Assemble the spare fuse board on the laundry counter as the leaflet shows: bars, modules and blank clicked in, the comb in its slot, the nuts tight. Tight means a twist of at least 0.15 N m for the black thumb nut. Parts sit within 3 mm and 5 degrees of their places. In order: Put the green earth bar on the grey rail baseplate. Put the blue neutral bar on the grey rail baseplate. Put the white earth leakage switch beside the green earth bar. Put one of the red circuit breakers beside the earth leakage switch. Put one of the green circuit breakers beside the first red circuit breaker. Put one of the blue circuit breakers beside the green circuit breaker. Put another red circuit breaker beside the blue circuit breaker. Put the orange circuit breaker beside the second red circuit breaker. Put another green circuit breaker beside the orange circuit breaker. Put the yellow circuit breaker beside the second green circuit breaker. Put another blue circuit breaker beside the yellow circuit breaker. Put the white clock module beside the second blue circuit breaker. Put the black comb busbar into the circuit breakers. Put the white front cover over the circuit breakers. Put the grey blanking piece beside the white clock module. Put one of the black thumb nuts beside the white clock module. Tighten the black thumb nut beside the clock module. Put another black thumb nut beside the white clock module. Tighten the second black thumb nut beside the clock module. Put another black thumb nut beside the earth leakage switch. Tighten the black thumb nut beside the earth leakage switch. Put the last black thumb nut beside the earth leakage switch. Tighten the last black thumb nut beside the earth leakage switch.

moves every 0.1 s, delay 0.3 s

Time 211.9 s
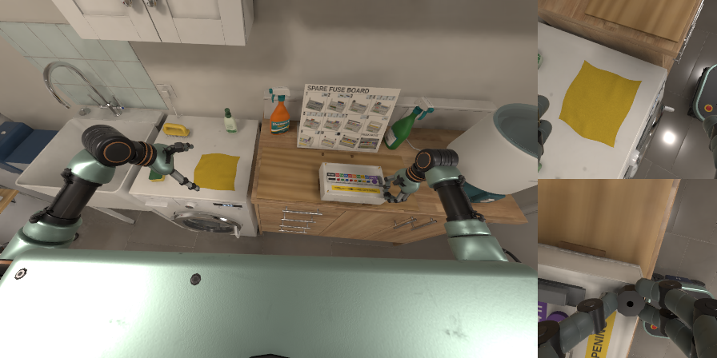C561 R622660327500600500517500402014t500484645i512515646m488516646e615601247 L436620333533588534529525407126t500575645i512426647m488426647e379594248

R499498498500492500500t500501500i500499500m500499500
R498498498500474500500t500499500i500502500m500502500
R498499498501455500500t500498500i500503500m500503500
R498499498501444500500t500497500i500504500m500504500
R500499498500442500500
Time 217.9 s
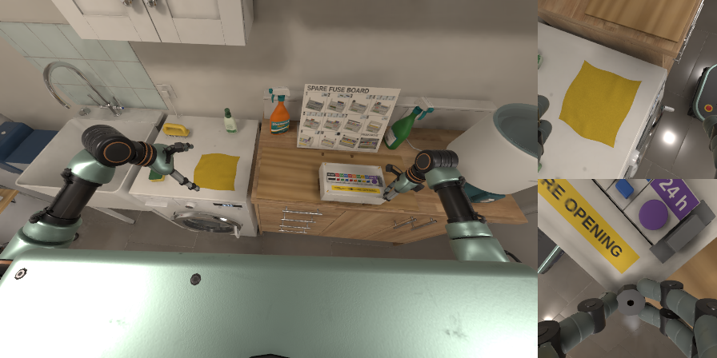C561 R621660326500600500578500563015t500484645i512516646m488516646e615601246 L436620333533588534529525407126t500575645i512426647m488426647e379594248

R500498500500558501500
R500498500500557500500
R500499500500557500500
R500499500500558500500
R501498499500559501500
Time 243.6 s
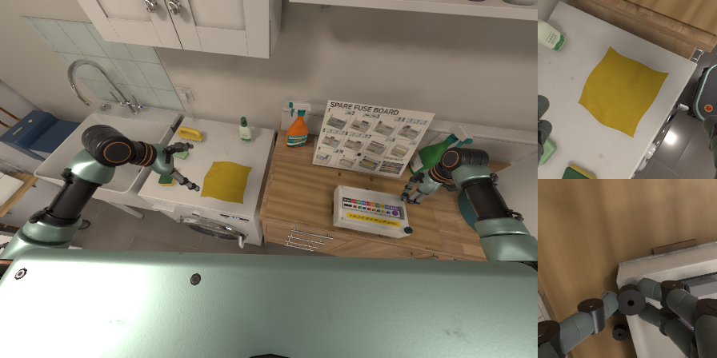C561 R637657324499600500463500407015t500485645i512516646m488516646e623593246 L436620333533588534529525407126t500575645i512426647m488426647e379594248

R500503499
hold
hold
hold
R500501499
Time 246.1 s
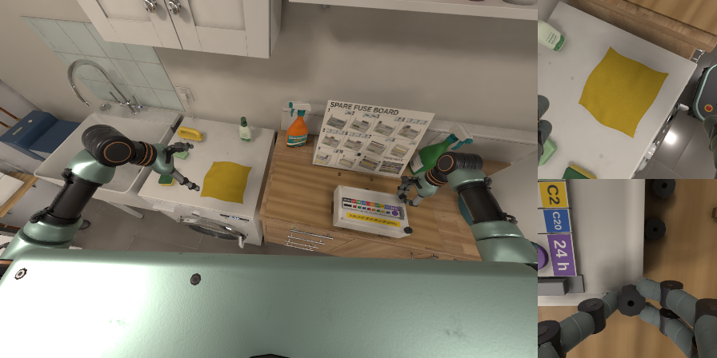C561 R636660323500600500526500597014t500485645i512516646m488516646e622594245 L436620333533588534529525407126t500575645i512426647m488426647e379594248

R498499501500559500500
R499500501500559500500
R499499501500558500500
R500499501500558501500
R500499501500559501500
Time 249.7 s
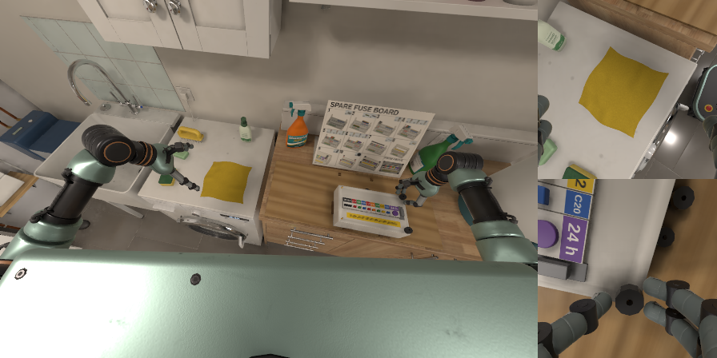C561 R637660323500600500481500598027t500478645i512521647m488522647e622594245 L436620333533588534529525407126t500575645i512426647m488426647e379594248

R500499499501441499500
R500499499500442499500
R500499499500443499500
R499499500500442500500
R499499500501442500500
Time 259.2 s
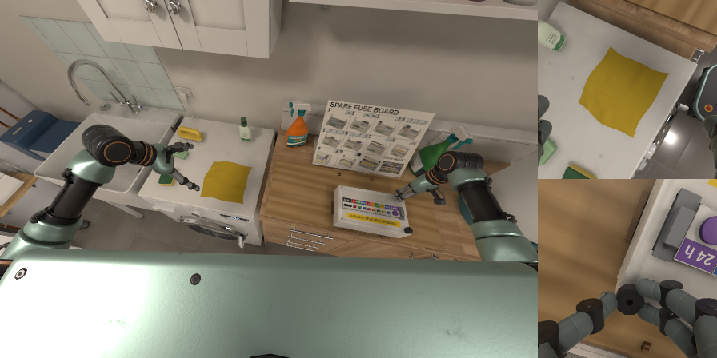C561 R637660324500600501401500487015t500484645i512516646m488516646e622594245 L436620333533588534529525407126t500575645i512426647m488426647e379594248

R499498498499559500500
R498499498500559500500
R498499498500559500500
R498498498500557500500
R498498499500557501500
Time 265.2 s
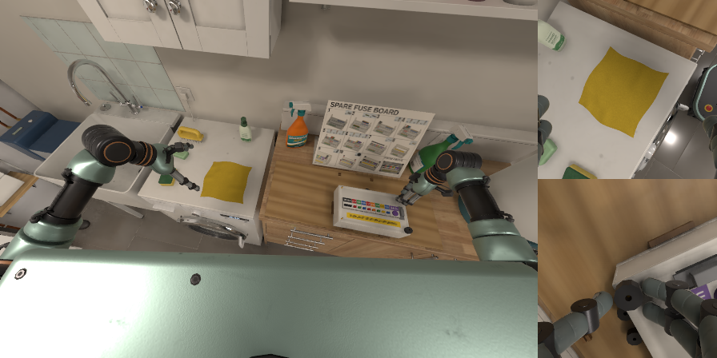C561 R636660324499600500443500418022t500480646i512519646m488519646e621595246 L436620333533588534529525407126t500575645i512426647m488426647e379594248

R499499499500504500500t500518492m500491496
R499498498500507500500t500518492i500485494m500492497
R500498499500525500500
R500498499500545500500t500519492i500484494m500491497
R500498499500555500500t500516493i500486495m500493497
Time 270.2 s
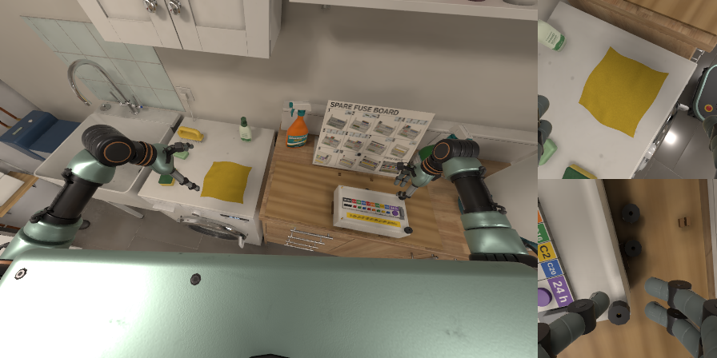C561 R630653329500600500527500596030t500476645i512523647m488523647e619596250 L436620333533588534529525407126t500575645i512426647m488426647e379594248

R493499506500441499500
R493499505500444500500
R493499505501450500500
R496503503501463500500
R498506502500476500500
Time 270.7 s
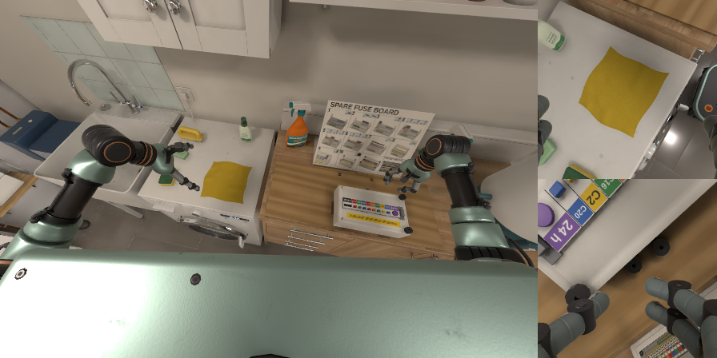C561 R626653333500600500430500572030t500476645i512523647m488523647e616599254 L436620333533588534529525407126t500575645i512426647m488426647e379594248

R498505500500489500500
hold
hold
hold
R502505500500500499500
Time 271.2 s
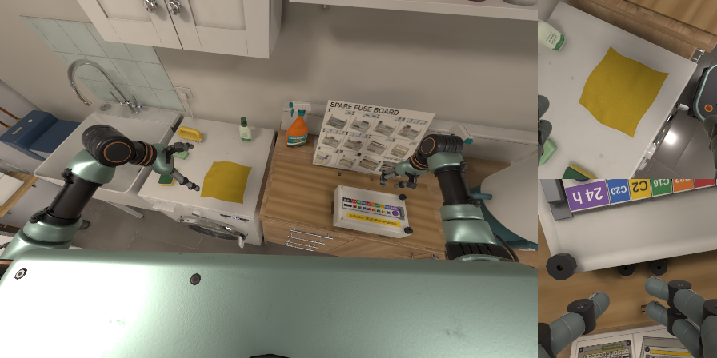C561 R624655335499600500405499531030t500476645i512523647m488523647e613601256 L436620333533588534529525407126t500575645i512426647m488426647e379594248

R504511501
R503509501
R501503500
hold
hold
R499505498
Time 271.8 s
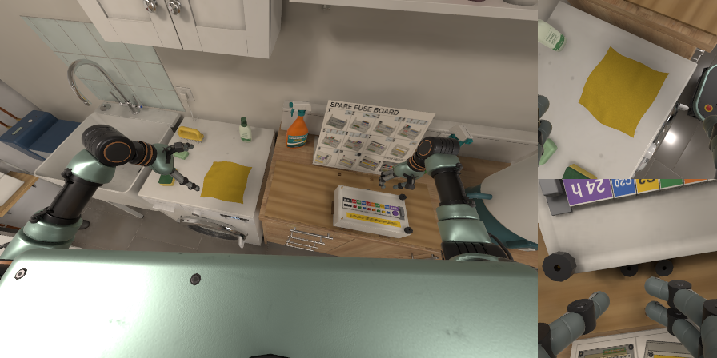C561 R626658335500600500405500531030t500476645i512523647m488523647e611602257 L436620333533588534529525407126t500575645i512426647m488426647e379594248

R499513498
R499524499500499500500
R499531499
R499535499
R499532499
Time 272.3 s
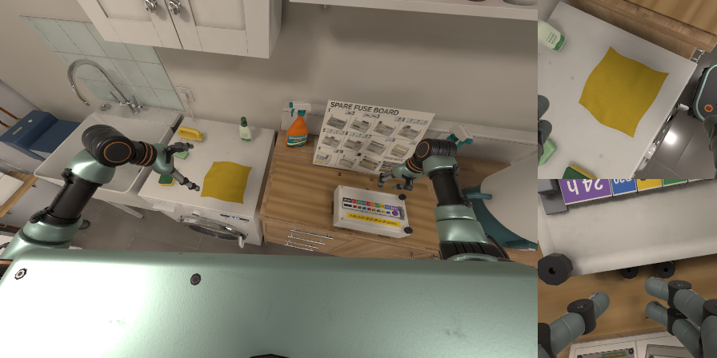C561 R626661335500600500405500531030t500476645i512523647m488523647e610603257 L436620333533588534529525408126t500575645i512426647m488426647e379594248

R500522499
R500512499
R500505499
hold
hold
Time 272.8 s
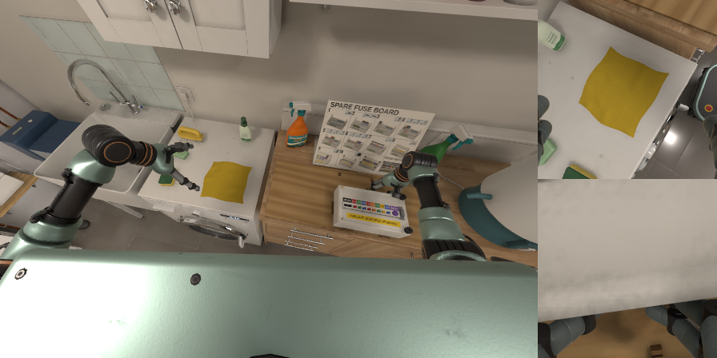C561 R625677335500600500405500530030t500476645i512523647m488523647e604607259 L436620333533588534529525407126t500575645i512426647m488426647e379594248

hold
Rt500504500i500496500m500496500
Rt500505500i500495500m500495500
hold
Rt500505500i500495500m500494500
Rt500505500i500496500
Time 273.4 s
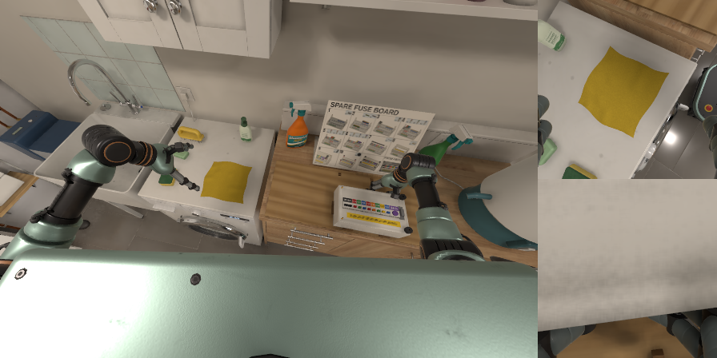C561 R625678336500600500405500530029t500476645i512522647m488522647e604607260 L436620333533588534529525407126t500575645i512426647m488426647e380594248

Rt500499500i500499500m500494500
Rt500503499i500497499m500496499
Rt500507497i500493497m500493497
R502500498t500512496i500491497m500491497
R502492498t500510496m500492497
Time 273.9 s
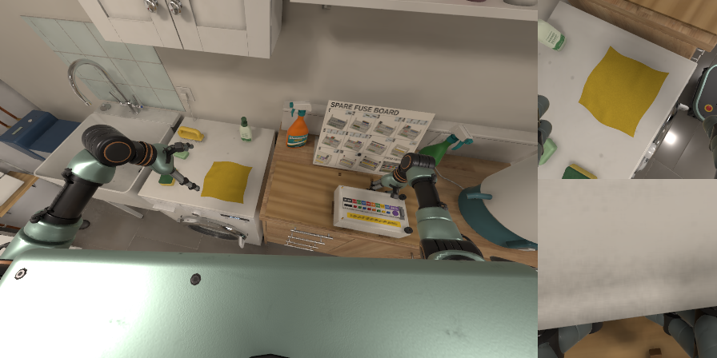C561 R625678336500600501405500530021t500481646i512518647m488520648e604607260 L436620333533588534529525408126t500575645i512426647m488426647e380594248

R501480498i500489497m500495499
R500463499t500508497i500488496m500497499
R500451498i500487496
R499452498
R498462499500498500500
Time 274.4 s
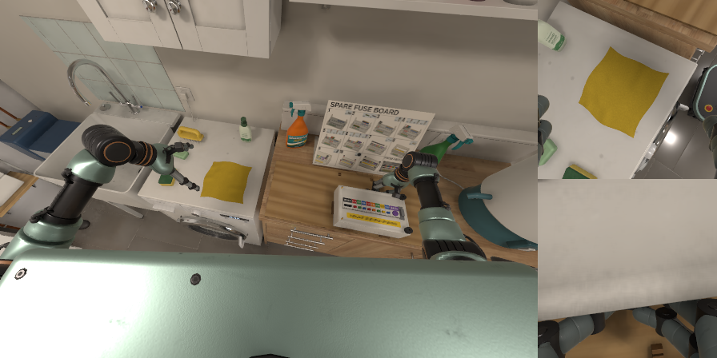C561 R625675335500600500405500530013t500485644i512519647m488511644e605606258 L436620333533588534529525407126t500575645i512426647m488426647e379594248

R491477500500492500500
R482491500500483500500
R468498500500471500500
R456499500499460500500
R448499500499453500500
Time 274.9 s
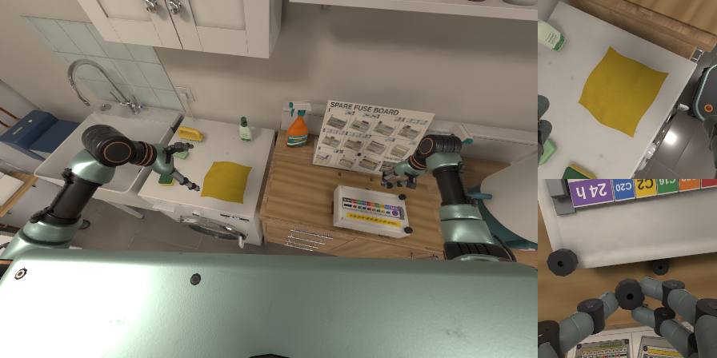C561 R623654335501600501403501522013t500485644i512518647m488510644e611603256 L436620333533588534529525407126t500575645i512426647m488426647e379594248

R447499501500451500500
R447499500500450500500
R447500500500450500500
R452500500500454500500i500486495
R457499500500458500500
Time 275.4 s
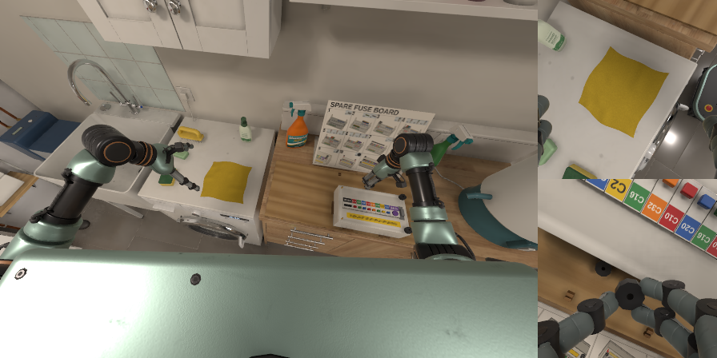C561 R602654336501600500410501457013t500485644i512518647m488510644e599611257 L436620333533588534529525407126t500575645i512426647m488426647e379594248

R468499500500468500500
R480499500499480500500
R491499500500491500500
R498499499500497501500
hold
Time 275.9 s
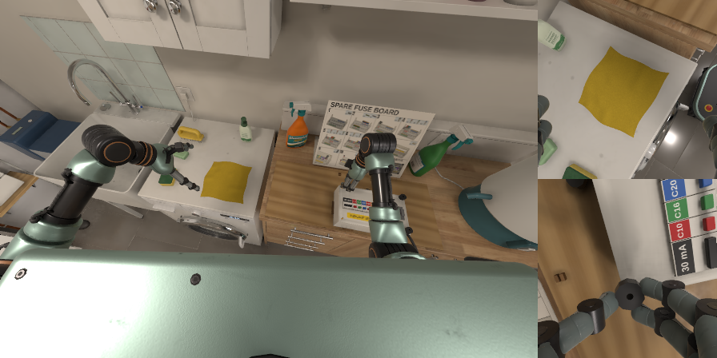C561 R579654336500600500465500406013t500485644i512518647m488510644e578618260 L436620333533588534529525407126t500575645i512426647m488426647e380594248

R501500499500500500500
hold
R500499499
hold
hold
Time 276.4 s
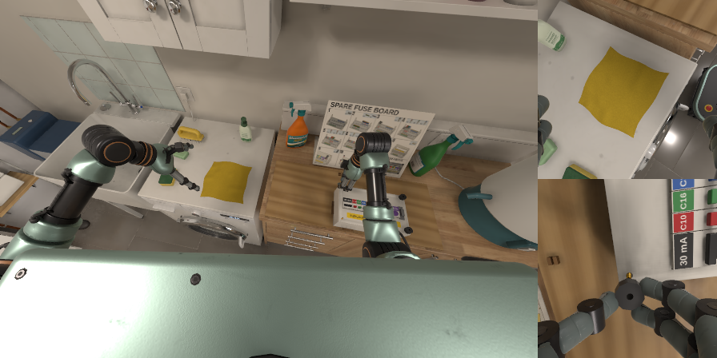C561 R576654337500600500474500404013t500485644i512518647m488510644e575619260 L436620333533588534529525407126t500575645i512426647m488426647e379594248

hold
R502500499
Rt500507498
hold
hold
R502501498
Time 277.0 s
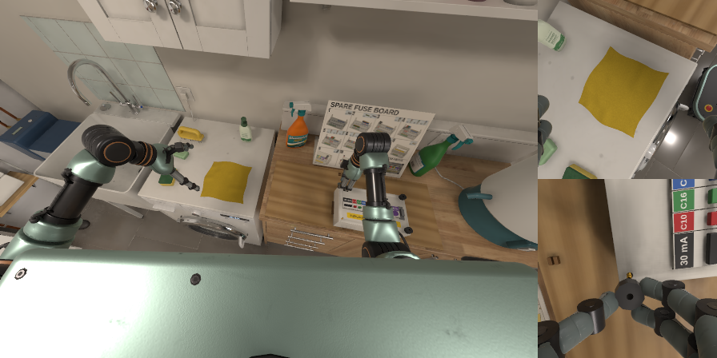C561 R576654337500600500473500404013t500485644i512518647m488510644e575619260 L436620333533588534529525407126t500575645i512426647m488426647e379594248

R504503497
R504505497
R503505498
R501504498
R500503498
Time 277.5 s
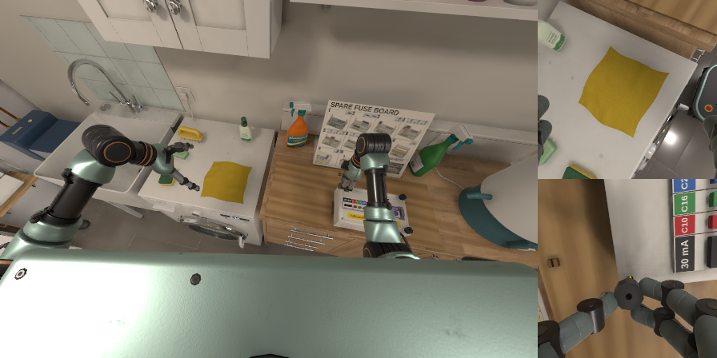C561 R577655336500600500473500404013t500484645i512517647m488510644e576619260 L436620333533588534529525407126t500575645i512426647m488426647e380594248

R500503499
R501504499
R501503499
R500503499
hold
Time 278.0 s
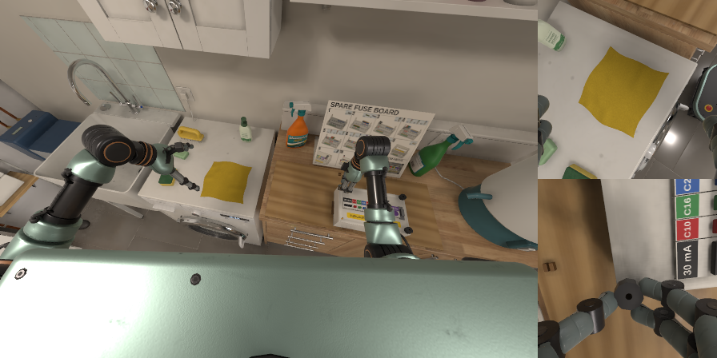C561 R578658336500600500473500404013t500484645i512517647m488510644e576619259 L436620333533588534529525407126t500575645i512426647m488426647e380594248

hold
hold
R501501499
R501503499501504501500
R502502499501523501500
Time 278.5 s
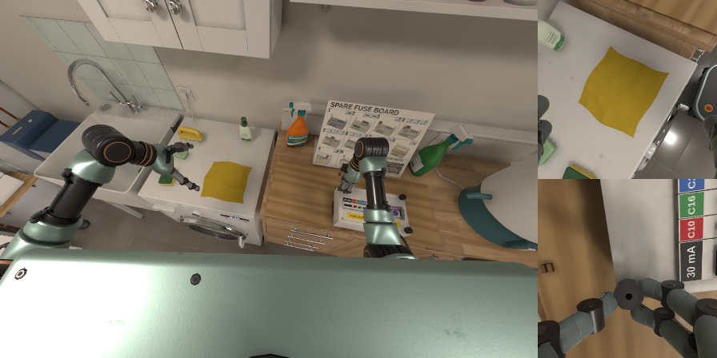C561 R578659336500600500473500404013t500484645i512517647m488510644e576619259 L436620333533588534529525407126t500575645i512426647m488426647e379594248

R503500500500544500500
R503501500499555500500
R503501500499557500500
R504500499500558500500
R504500498500557500500
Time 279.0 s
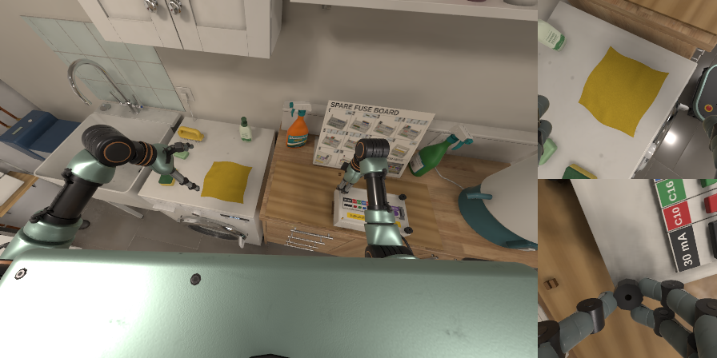C561 R578660336500600501445500417013t500483645i512517647m488510644e577619258 L436620333533588534529525407126t500575645i512426647m488426647e380594248

R504500497500557501500
R503500496500558501500
R503500496500557500500
R502500495499558500500
R501500495499559500500
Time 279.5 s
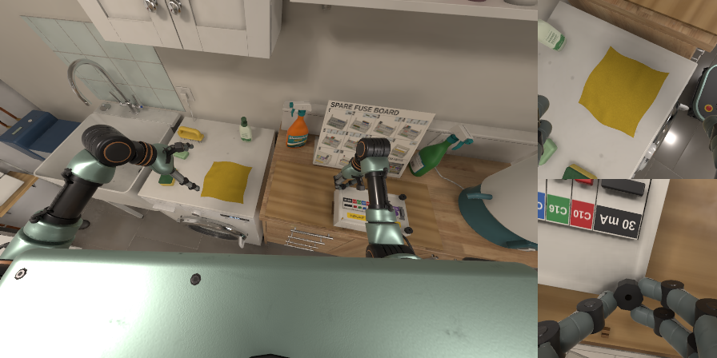C561 R579660336500600500400500505013t500483645i512517647m488510644e578619258 L436620333533588534529525407126t500575645i512426647m488426647e380594248

R501501495500558501500
R500500495500558501500
R499500495500558501500
R498500495499558500500
R498500496499559500500
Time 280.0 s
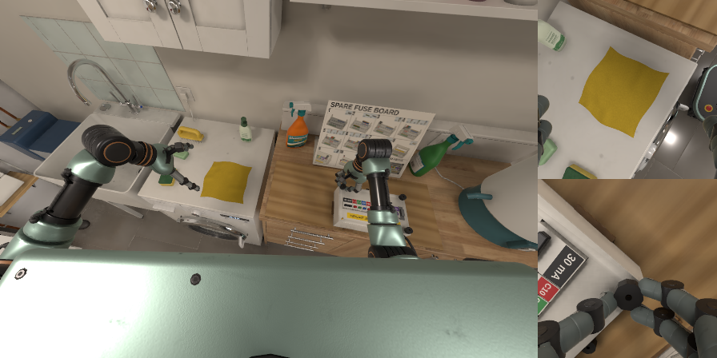C561 R580660335500600500453500588013t500484645i512517647m488510644e579619257 L436620333533588534529525407126t500575645i512426647m488426647e379594247

R497500496499559501500
R497500497500557501500
R497500498500557500500
R497500498500557500500
R497500499500557501500
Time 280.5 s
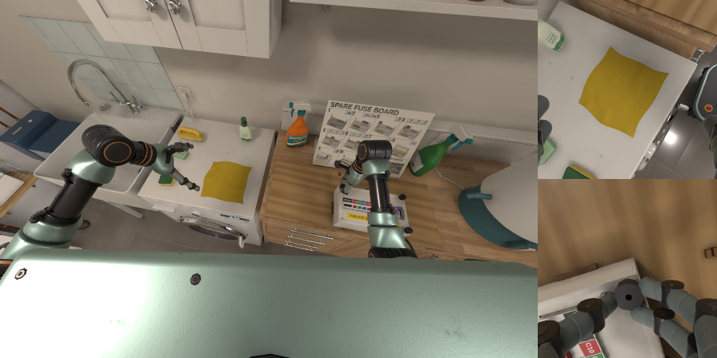C561 R579660334500600500553500585013t500484645i512517647m488510644e578619256 L436620333533588534529525407126t500575645i512426647m488426647e379594248

R497500500500558501500
R497500501500558501500
R498500501500559500500
R498500502500557500500
R499500502499559501500
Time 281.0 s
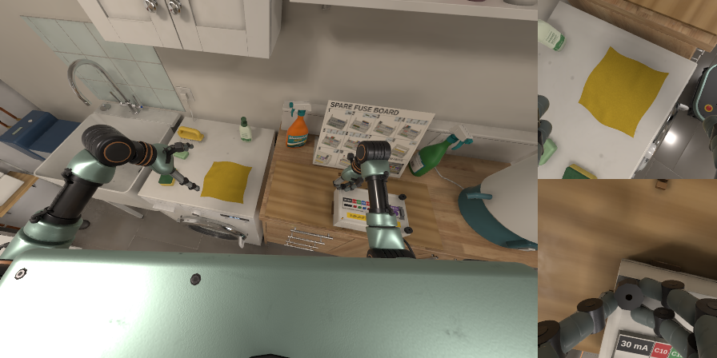C561 R578660334500600500600500499013t500484645i512517647m488510644e577620256 L436620333533588534529525407126t500575645i512426647m488426647e379594248

R500500502500558501500
R500500502500554500500
R501500501500535500500
R501500500
hold
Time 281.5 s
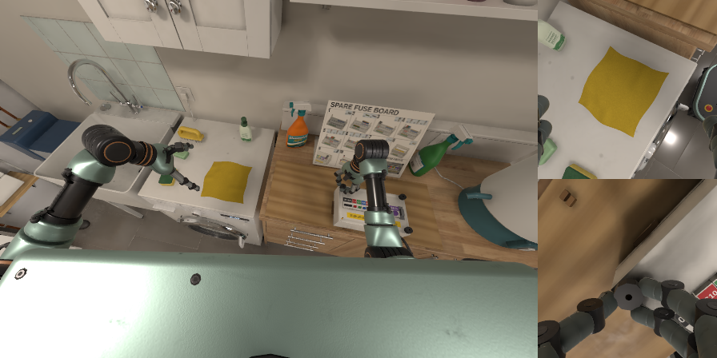C561 R577660335500600500549500413013t500484645i512517647m488510644e576619258 L436620333533588534529525407126t500575645i512426647m488426647e380594248

hold
R503499500500498500500t500504499i500493498m500499500
R505499500500493500500t500501500i500499500m500499500
R504499499501474500500t500499500i500501500m500502500
R504499499501454500500t500497500i500503500m500503500
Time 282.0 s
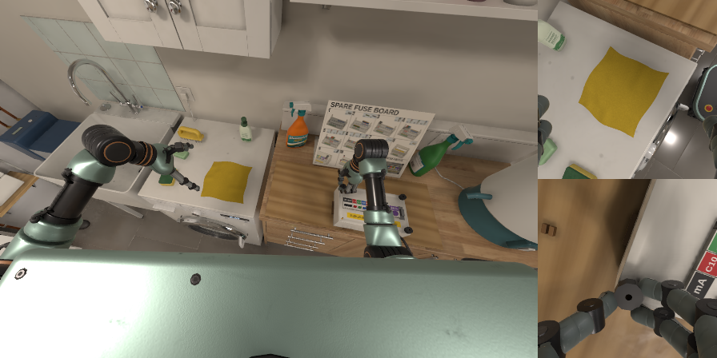C561 R577660336500600500520500402013t500484645i512517647m488510644e576619258 L436620333533588534529525408126t500575645i512426647m488426647e380594248

R503499499501443500500t500496499i500503499m500505500
R503499499501441499500t500496500i500503500
R502499499501440499500i500501500m500504500
R502499500501440500500t500499500m500503500
R501499500500440500500m500503501
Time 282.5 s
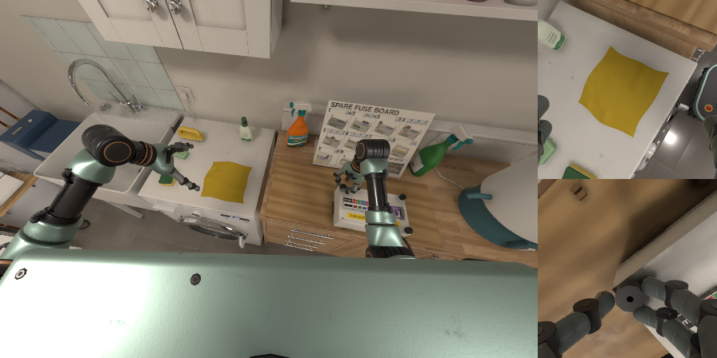C561 R578660335499600500575501434020t500480645i512521647m488513644e577619258 L436620333533588534529525407126t500575645i512426647m488426647e380594248

R502499500501440499500
R501499499501440500500
R501499499501441500500
R501499499500442500500
R501499499500442499500
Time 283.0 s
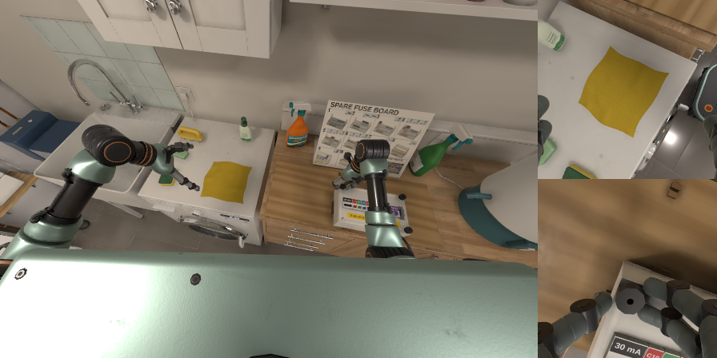C561 R578660335500600500595500532024t500478645i512522647m488516644e577619258 L436620333533588534529525407126t500575645i512426647m488426647e380594248

R501499498500442500500m500499499
R501499498501442500500m500498499
R501499499501442500500
R501499499500441500500
R501499499500442500500m500498500
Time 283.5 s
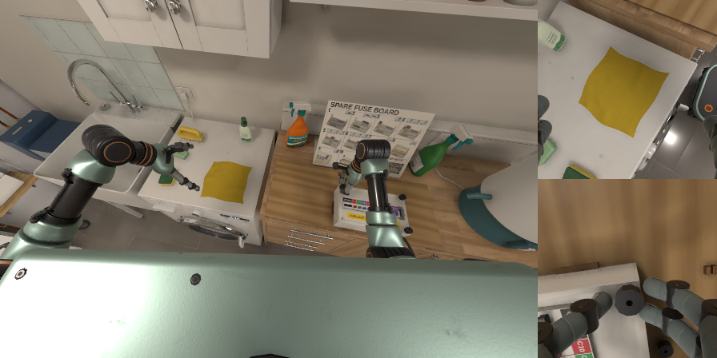C561 R579660335500600500520500598024t500478645i512522647m488517644e577619257 L436620333533588534529525407126t500575645i512426647m488426647e380594248

R500499499500441500500
R499499499501442499500
R499499499501443499500
R500499498500442500500
R500499498500441500500
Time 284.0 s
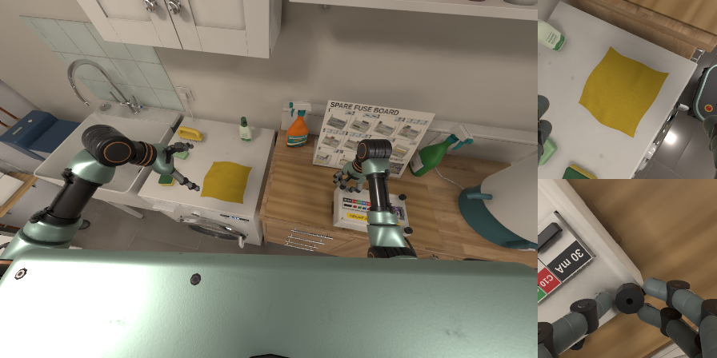C561 R579660335500600500425500566023t500478645i512522647m488515644e578619257 L436620333533588534529525407126t500575645i512426647m488426647e379594248

R501500499500442500500
R501500500500442499500
R501499499501442499500
R500499499501441500500
R500499499500441500500m500499499
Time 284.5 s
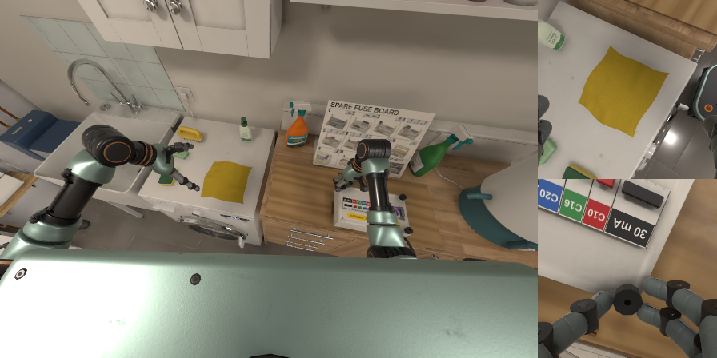C561 R579660335499600500405500469023t500478645i512522647m488515644e578619257 L436620333533588534529525407126t500575645i512426647m488426647e380594248

R500499499500445500500
R501499499500465500500
R501499499501486500500
hold
hold
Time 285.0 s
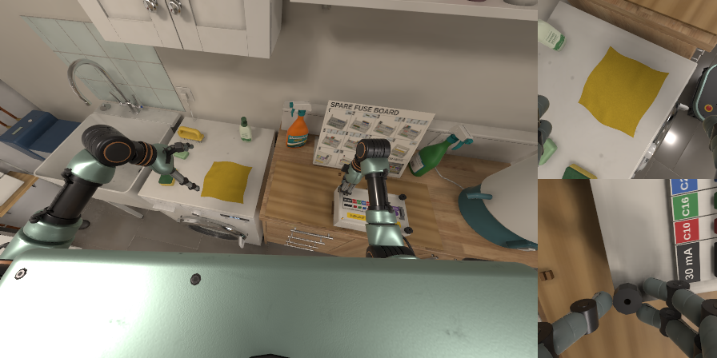C561 R579660335500600500478500402023t500478645i512522647m488514644e578619258 L436620333533588534529525407126t500575645i512426647m488426647e380594248

R501500500500502500500t500504500i500496500m500506503
R501500500500503500500i500495500
R501500500500504500500t500504500i500495500
R500500499500509500500t500501500i500499500m500500501
R500499498500527500500t500504498i500497498m500496499
